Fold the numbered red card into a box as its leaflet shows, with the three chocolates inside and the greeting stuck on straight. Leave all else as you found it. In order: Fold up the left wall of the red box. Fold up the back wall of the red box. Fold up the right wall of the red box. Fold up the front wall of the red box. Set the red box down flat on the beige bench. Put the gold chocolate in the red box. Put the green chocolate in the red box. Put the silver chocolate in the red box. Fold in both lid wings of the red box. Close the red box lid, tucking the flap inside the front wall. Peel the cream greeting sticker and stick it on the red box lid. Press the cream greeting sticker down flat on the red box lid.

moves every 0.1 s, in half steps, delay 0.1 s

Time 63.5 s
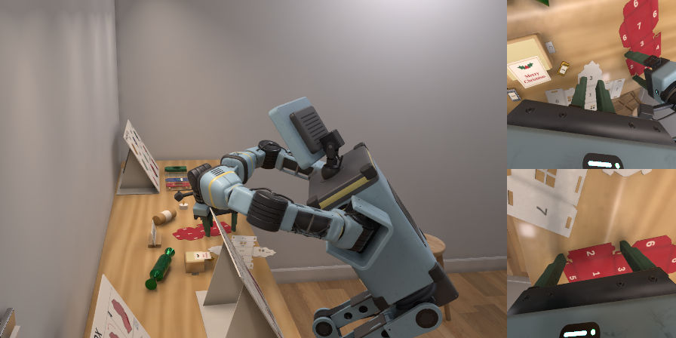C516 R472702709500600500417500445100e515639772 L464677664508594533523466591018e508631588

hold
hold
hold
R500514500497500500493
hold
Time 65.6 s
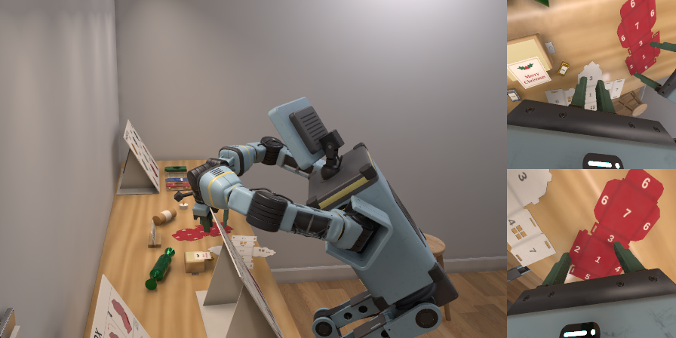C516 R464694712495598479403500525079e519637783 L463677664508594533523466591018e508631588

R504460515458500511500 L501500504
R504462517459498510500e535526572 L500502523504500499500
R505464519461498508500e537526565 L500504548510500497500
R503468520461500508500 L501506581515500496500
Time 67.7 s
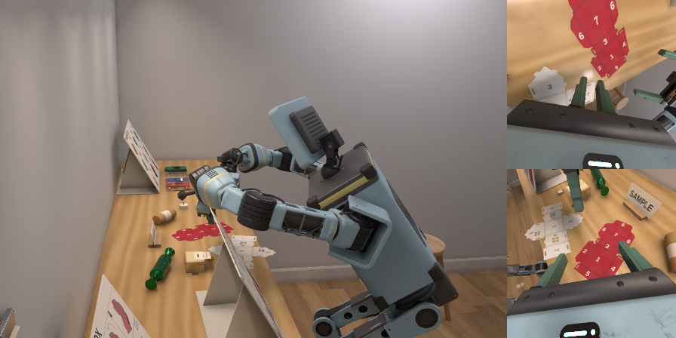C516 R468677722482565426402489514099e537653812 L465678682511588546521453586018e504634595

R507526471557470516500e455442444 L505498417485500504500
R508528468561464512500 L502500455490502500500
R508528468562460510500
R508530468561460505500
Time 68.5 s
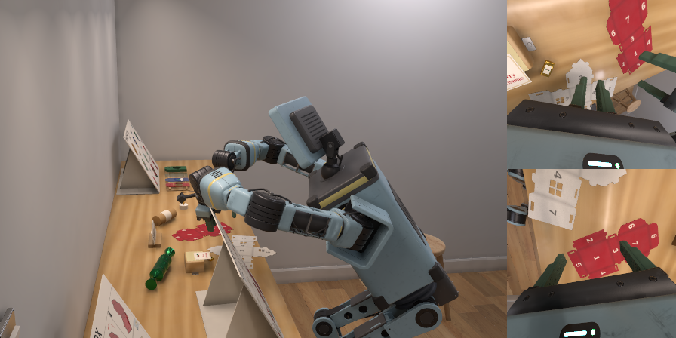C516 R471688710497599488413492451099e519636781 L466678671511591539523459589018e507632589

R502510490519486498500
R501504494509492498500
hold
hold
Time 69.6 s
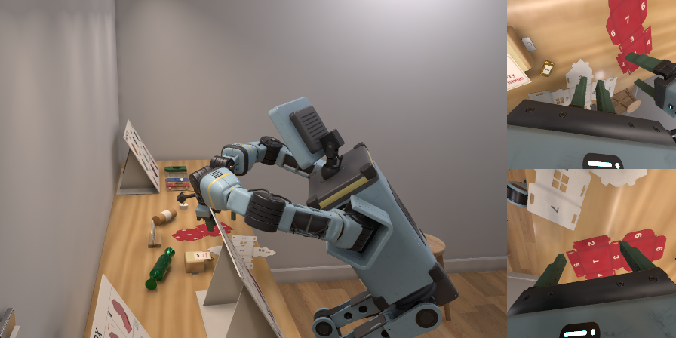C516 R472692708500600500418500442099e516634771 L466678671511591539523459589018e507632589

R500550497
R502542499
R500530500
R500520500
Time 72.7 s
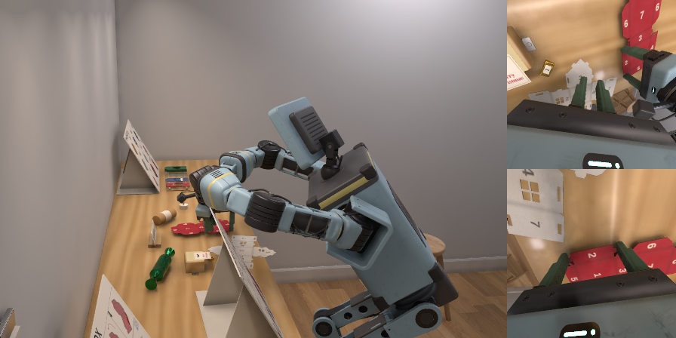C516 R469700708500600500404500471087e514639770 L466678671511591539523459589018e507633589

R476486512488568502500e504492512
R480484516481558502500
R485482517477544503500
R493474513471524505500
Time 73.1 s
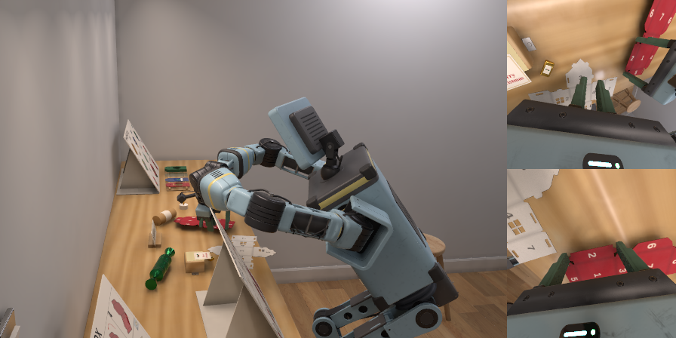C516 R465697710498599490402499518087e516637773 L466678671511591539523459589018e507633589

R499466511465508508500
R503462513461500508500
R504458515456498509500 L500500503
R505460516459498510500 L499500518503500500500
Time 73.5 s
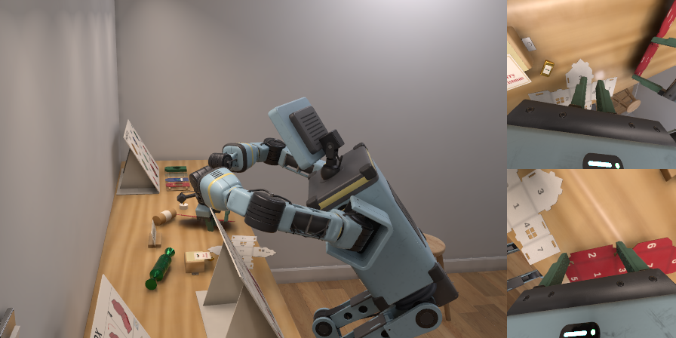C516 R465689713491593464403500525087e521639787 L466678671511591539523459589018e507633589

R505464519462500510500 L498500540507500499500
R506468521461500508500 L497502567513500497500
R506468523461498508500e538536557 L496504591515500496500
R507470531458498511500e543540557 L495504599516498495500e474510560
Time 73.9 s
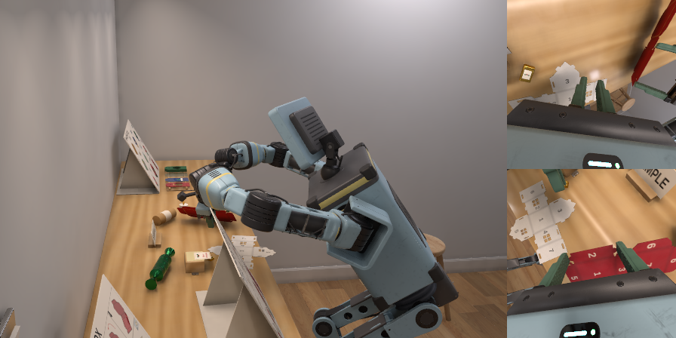C516 R466680718484575436403500524087e531648805 L465679685512588546522452585018e503635597

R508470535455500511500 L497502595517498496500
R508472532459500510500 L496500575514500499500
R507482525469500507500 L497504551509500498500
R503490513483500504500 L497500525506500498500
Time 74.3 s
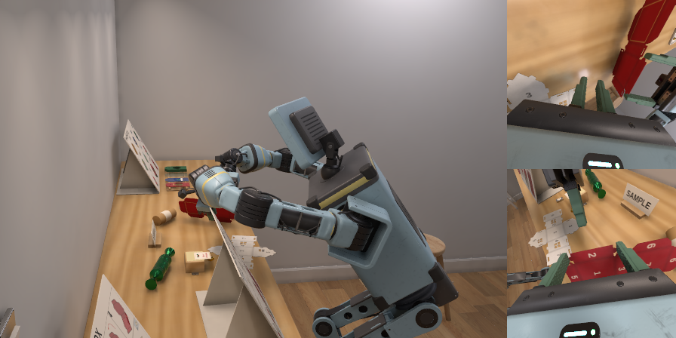C516 R468674725479552417403500525082e540658815 L464679701514583555520444580018e499637607

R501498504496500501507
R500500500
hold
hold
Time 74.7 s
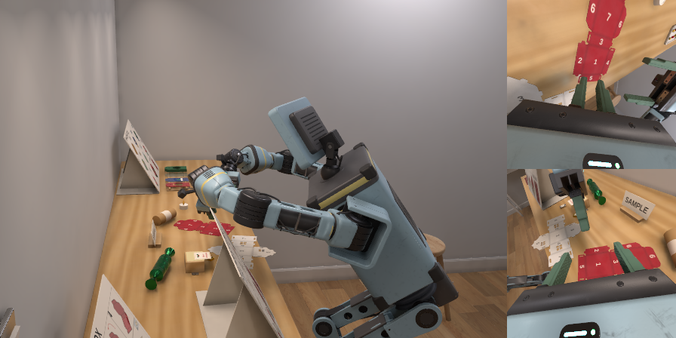C516 R468674725478550416403500525079e541659816 L464679702514582556520442579018e499638608

R498504494509500498500 L503500469494500502500
R496510488519500495504 L509498431488500504500
R494516477531502491500 L512496393484500505500
R492524468544502488504 L515498375478500505500
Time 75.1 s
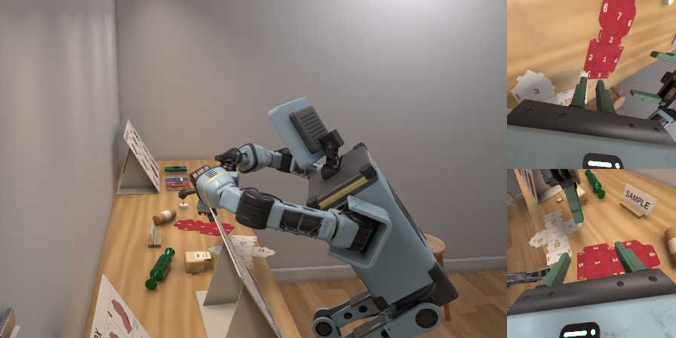C516 R467676724480558421403500525083e539657814 L465679692513585551521448582018e501636603

R488530463556502483500 L514498389480500503500
R487532462563504483503 L511498417485500504500e529482453
R487532462564504484500 L505500455491500502500e517488476
R487532462564502484503 L503498485
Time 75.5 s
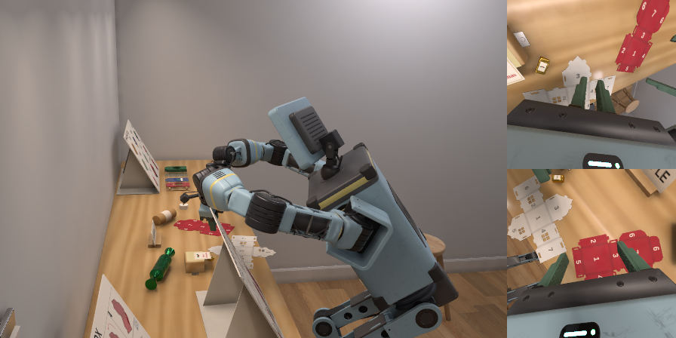C516 R464682716488587453404501527090e527643799 L468678671509591540522459588018e508633588

R487530464557502485500
R489528468551504487504
R494520477538502490500
R497512484523502494503 L500500500
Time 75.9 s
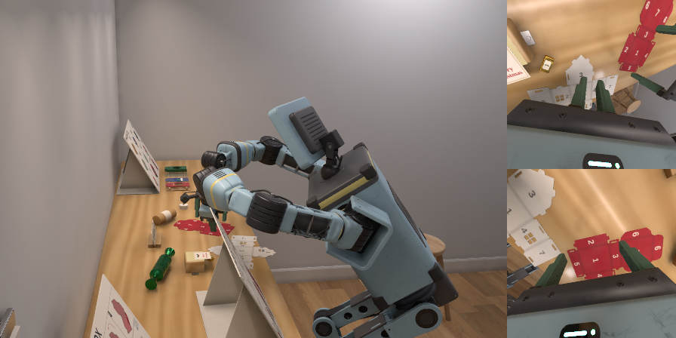C516 R462688708498600492404500529097e516634771 L468678670510591539522459589018e508632587

R498506494512500498500
hold
R500500500500500500500
R502500499
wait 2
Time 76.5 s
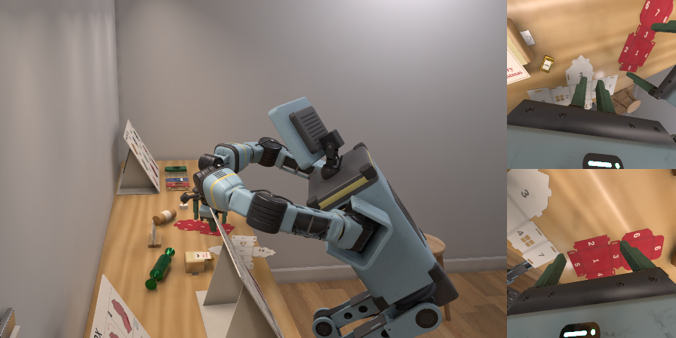C516 R462689707500600500404500529100e514634763 L468678670510591539522459589018e508632587

hold
R500518500e501504504
R500536500497498500500e498510507
R500548500
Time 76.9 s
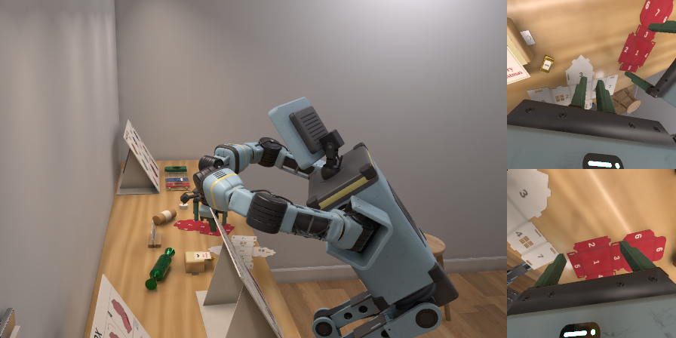C516 R462692707500600500404500529100e514634763 L468678670510591539522459589018e508632587

R499548498497498500500
R499540498
R500530500
R500520500
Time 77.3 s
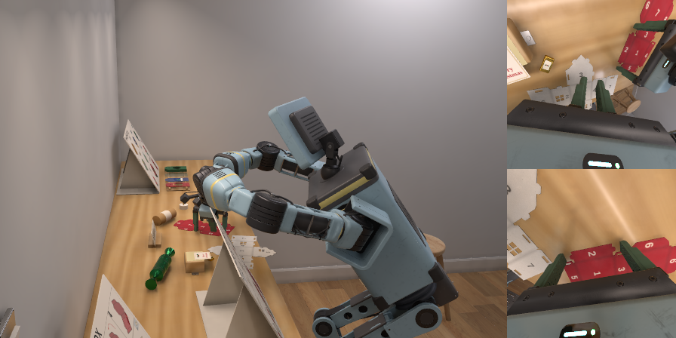C516 R462702706500600498404501527100e513639764 L468678670510591539522459589018e508632587

R500516500
R498514501
R498516501500500500495
R498518501 L497502500
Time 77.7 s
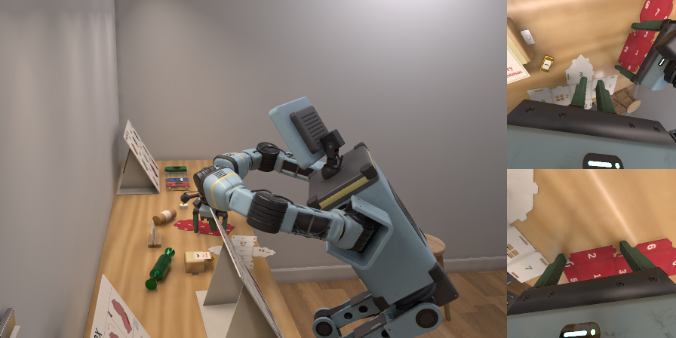C516 R462702706500600498404501528099e513640764 L468678670510591539522459589018e508632587

R498520501500500500492
R498522501
R500522500500500500493
R500524500
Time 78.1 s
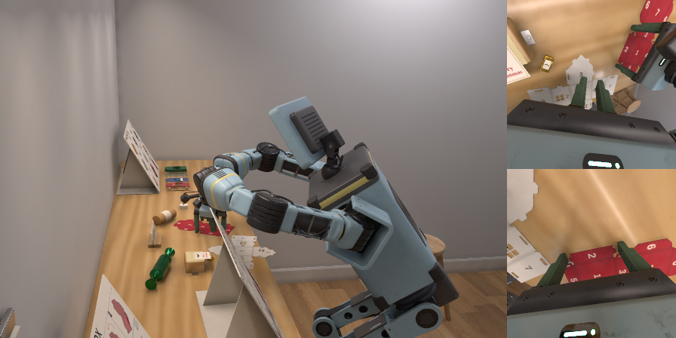C516 R462702706500600497404501528088e513640765 L468678670510591539522459589018e508632587

R498526501500500500493
hold
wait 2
R500520503
R500514503
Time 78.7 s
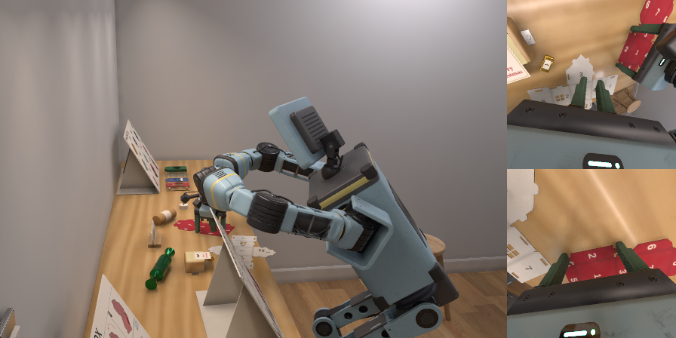C516 R462702706500600497404501528087e513640764 L468678670510591539522459589018e508632587

R500502503
R501488502497500500500
R502466506481500505500
R507444512462498510500
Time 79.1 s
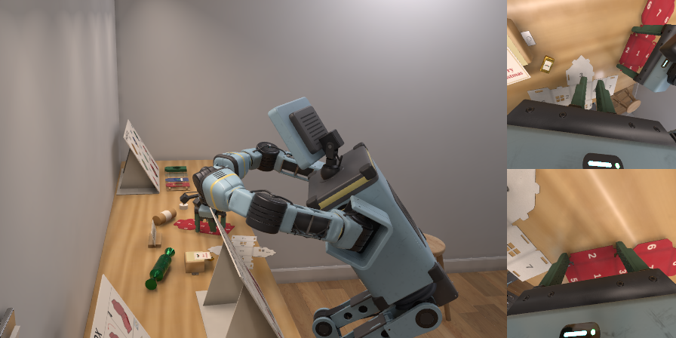C516 R462701707500600495404501528087e513639765 L468678670510591539522459589018e508632587

R509436521444498514500
R510436522437498517500 L499500506
R508446522443498515500e547534606 L497502518503500497500
R506456521453498512500e542530581 L493502536507502497500
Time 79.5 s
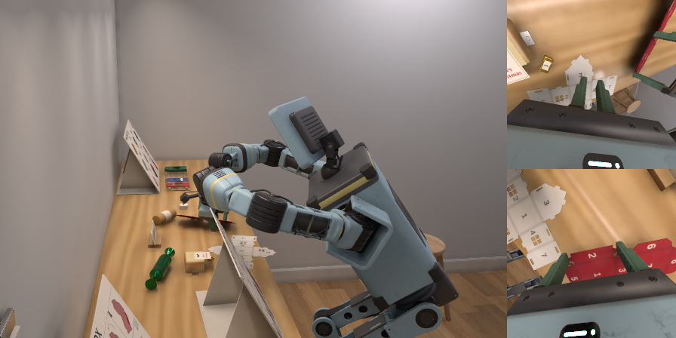C516 R464687711488589456404500526087e521641788 L468678671510591540522459588018e508632587

R505466522460498511500 L488502561512502498500
R506470523462500510500 L484502582515500496500
R508470529459500510500 L484502592516500495500
R509472534456498509500 L486504588517502496500e475514556
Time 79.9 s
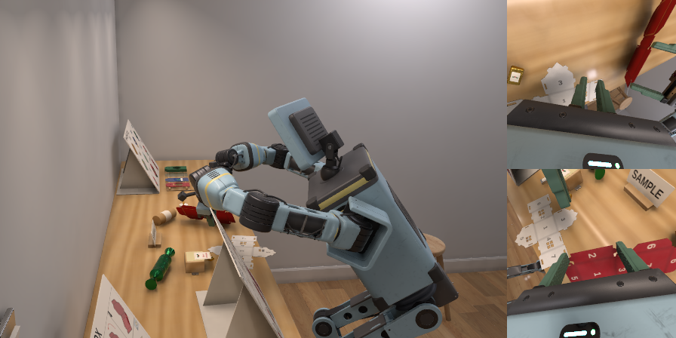C516 R465679716482570431403500526087e530649804 L465679686513587548522451584018e503635595

R508476532462498510500 L488502568513502497500
R507480525469500509500 L490502549509500498500
R503492513483500504500 L496502524
L498500507503500500500
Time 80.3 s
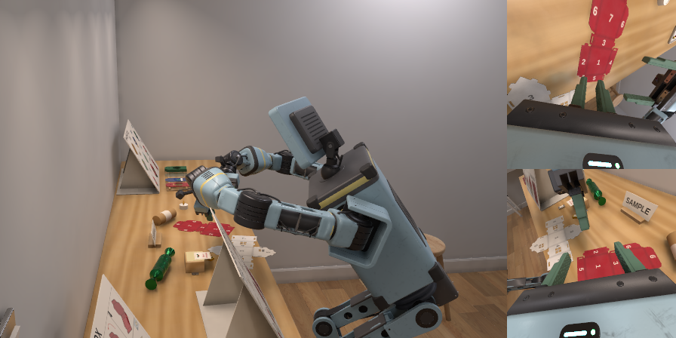C516 R467674722478549416403500526081e539659814 L463679699516582555521443580018e499638606

hold
hold
hold
B500499501
B500496504
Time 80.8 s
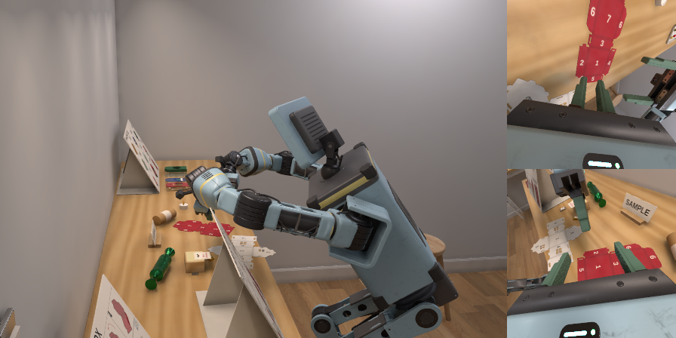C516 R467674722478548415403501525081e539660814 L463679699515582555522443579018e499638607

B500490509
B501484514
B501479518
B501475522
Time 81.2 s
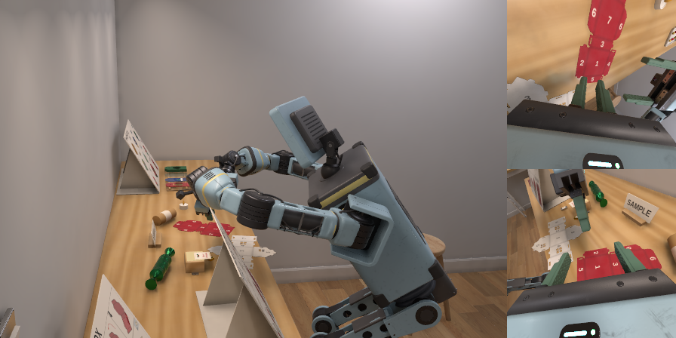C516 R466674723481548415403500522081e536660816 L463679700513582556519443580018e501638608

B501471526
B502468529
B502466531
B502465532
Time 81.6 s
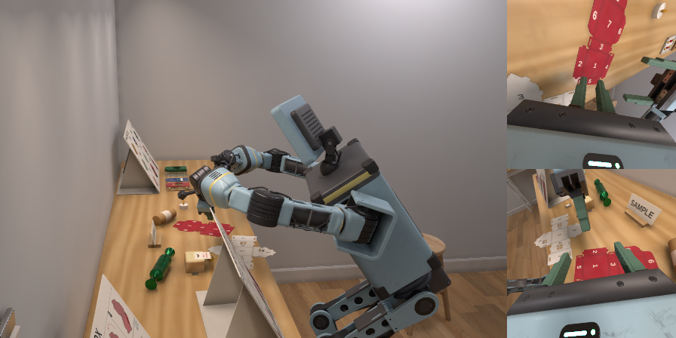C516 R464674724488548413401500514081e527660823 L463679701509582557512443581018e508638612

B502464532
B502466531
B502467529
B502470527
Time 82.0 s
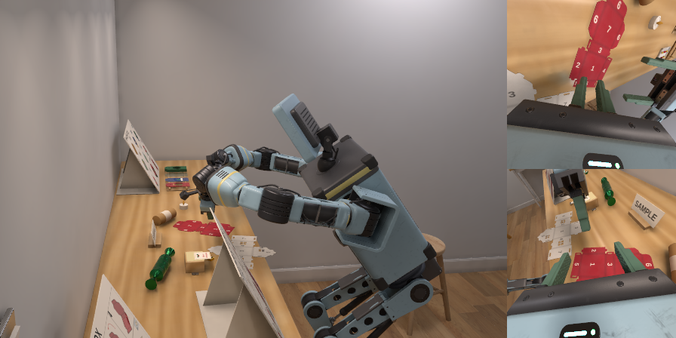C516 R462674726496548413400501505081e515660830 L463679702503582557505443582018e516638618

B501474524
B501478520
B501482516
B500488511
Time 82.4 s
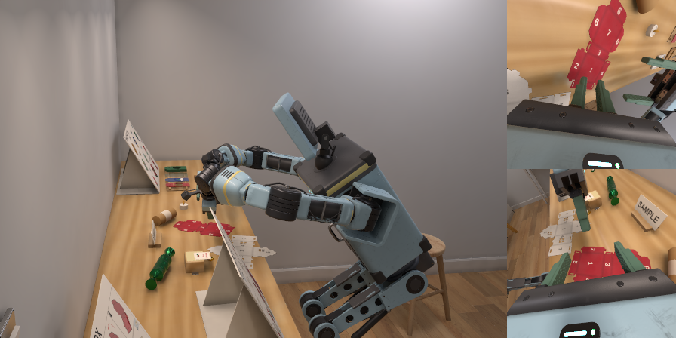C516 R460674726502548413400501498081e505660834 L462679703499582557499443582018e522638624

B500494506
hold
hold
hold
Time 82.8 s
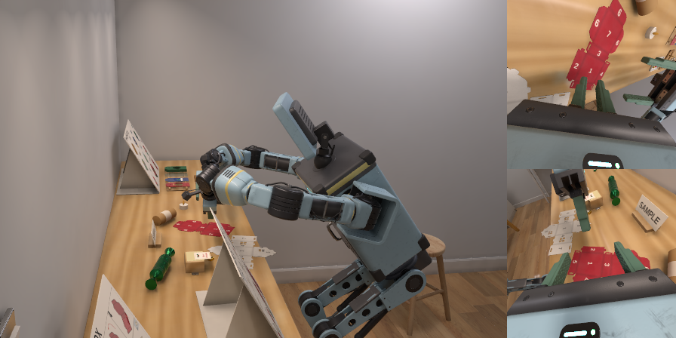C516 R460674726504548413400501496081e502660836 L462679703498582557498443582018e524638625

hold
R501504494509502498500 L496506475509508498500
R502510486520504497503 L489514445519518495500
R503518472533504494500 L481524413529528495500
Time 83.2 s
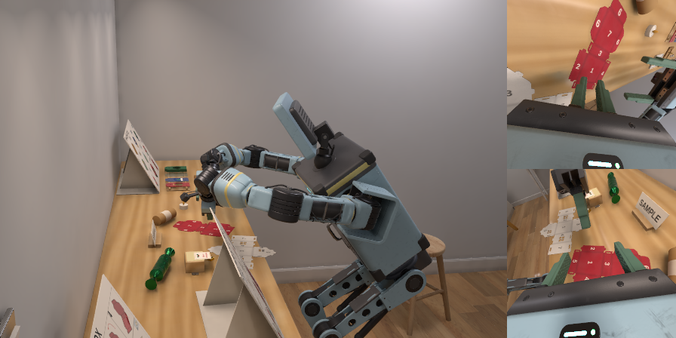C516 R460675726503552415400502497081e502659835 L462680700502579561500439579018e524640624

R505524465547508491503 L480526401537532496500
R504528461558512489500 L483524411535528495500
R505530458565514492503 L489518435527520499500
R506532457567516495500 L495510468516512500500
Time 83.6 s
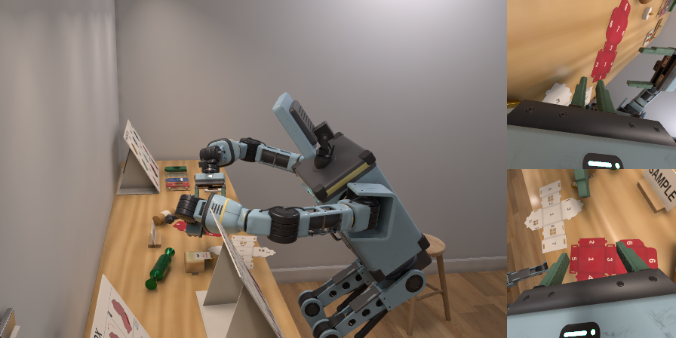C516 R461682717503583445401509507090e494643815 L457685679520560578514420558018e522657623

R508530455566518496503e490432359 L498504491
R507528458560516498500
R505524465554514500504 L500500500
R504520473540512502500
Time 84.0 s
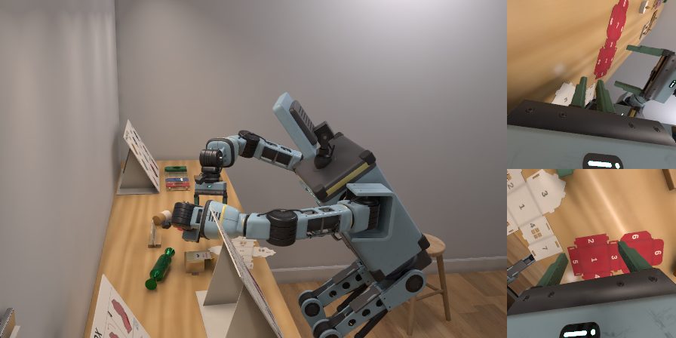C516 R462687709502598482402505521097e493633792 L457685678521558578516419556018e521658624

R503512482524508501503
R502506493513504500500
hold
R500500500
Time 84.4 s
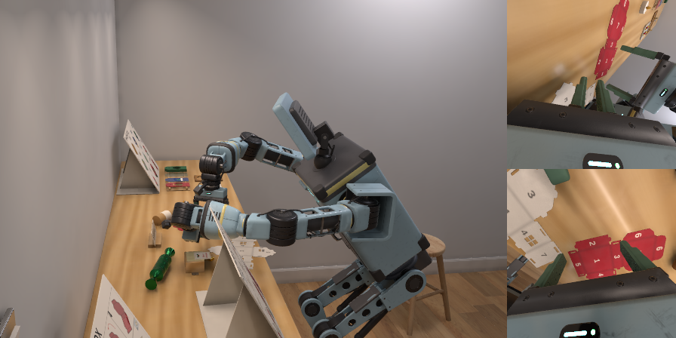C516 R462690705501600499404501526100e495632776 L457685678521559578515419556018e522658624

hold
hold
R497518500
R497536500500498500500
R498548501
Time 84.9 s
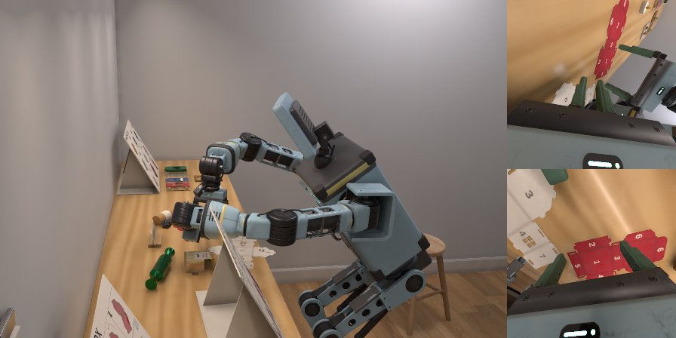C516 R462692705501600499403501526100e494633776 L457685678521559578515419557018e522658624

R498548501
R498542501
R500530500
R500520500
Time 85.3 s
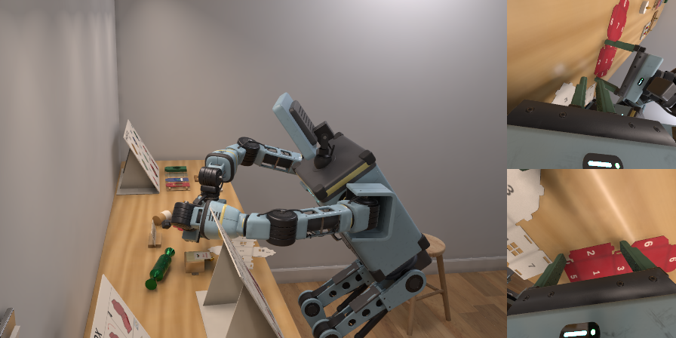C516 R462702706501600499403501525100e493637776 L457685678521559578515419557018e522658624

R500514500
R500514500
R500516500502498499495
hold
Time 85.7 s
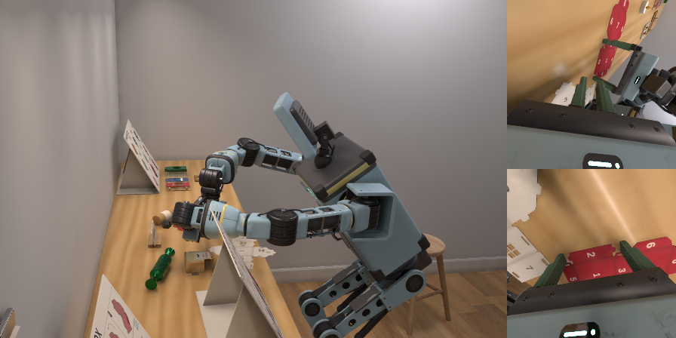C516 R462702706501600499403501526099e492638776 L457685678521559578515419557018e522658624

hold
R500518500500500500500
R500518500500500500494
hold
R500520500500500500495
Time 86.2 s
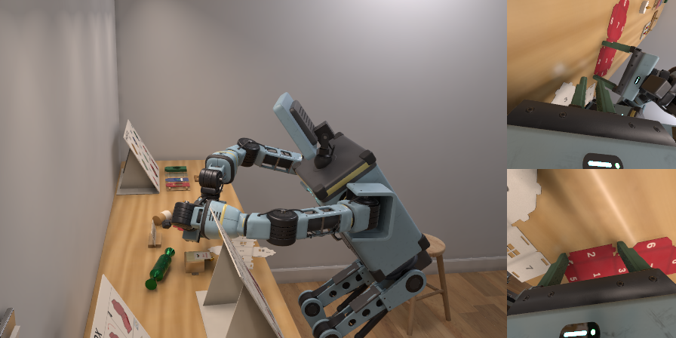C516 R462702706501600499403501525090e493638776 L457685678521559578515419557018e522658624

hold
R500520500500500500493
hold
hold
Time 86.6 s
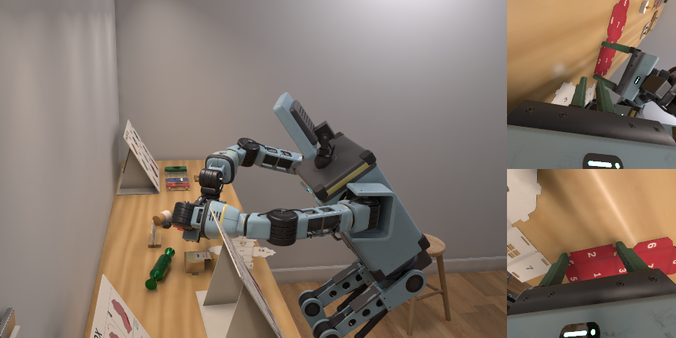C516 R462702706501600499403501526087e493638776 L457685678521559578516419557018e522658624

R500520500500498500504
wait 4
R500516500
R500508500498500501500
R500498500496500501500
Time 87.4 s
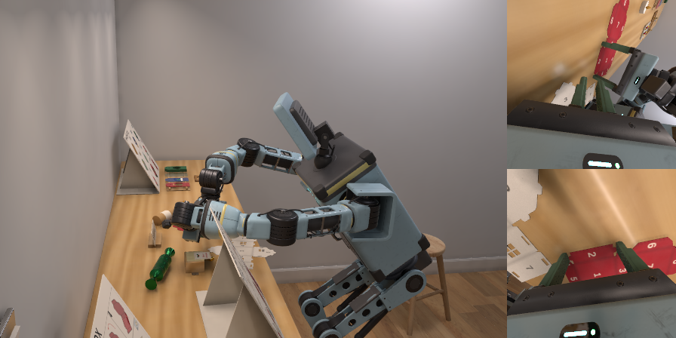C516 R462702706501600499403501525087e493638776 L457685678521559578515419557018e522658624

R498488501493500501500 L500500503
R501474502485500504500 L502496512
R503468503479500506500e500480548 L506494523502500499504
R501470504472500507500e500486564 L510492541504500499500
